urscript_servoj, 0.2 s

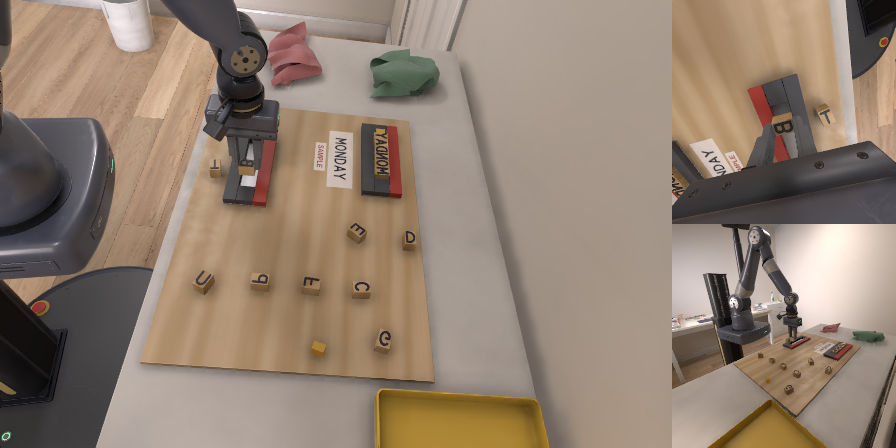R joints -14 36 110 0 33 115, 402 88 67, 0 0 -100, -98 19 0, 27. Torso joints 521. Camera 414 -495 647, 17 59 -79, 98 -15 10
servoj([-0.2520, 0.6344, 1.9229, -0.0059, 0.5818, 2.0155])
rq_move(192)
set_torso([0.521])

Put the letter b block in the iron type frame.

servoj([-0.2415, 0.6438, 1.9287, 0.0052, 0.5618, 1.9872])
rq_move(210)
